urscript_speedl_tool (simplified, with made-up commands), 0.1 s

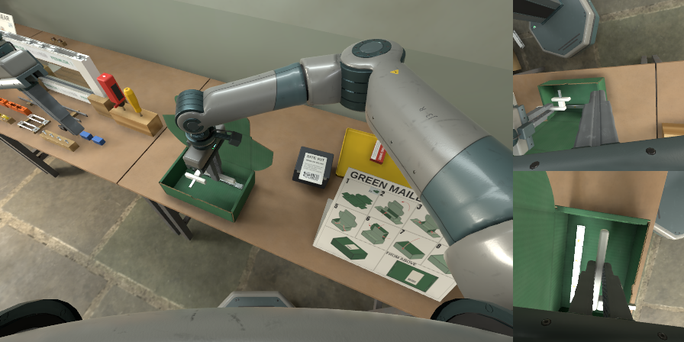R -118 595 385, 4 100 5, -40 7 -92, 11. L -419 397 384, 28 95 -12, -87 31 37, 0. Base. Head 0 56. Camera 735, 0 83 55, 100 0 0

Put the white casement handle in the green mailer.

right: speedl(in_tool([-0.183, -0.021, 0.119, 0.08, 0.00, -0.07]), a=5)
right: rq_move(254)
left: speedl(in_tool([0.000, 0.000, 0.000, 0.00, 0.00, 0.00]), a=5)
left: rq_move(255)
set_base([0.000, 0.000, 0.00])
set_head([0.00, 0.00])
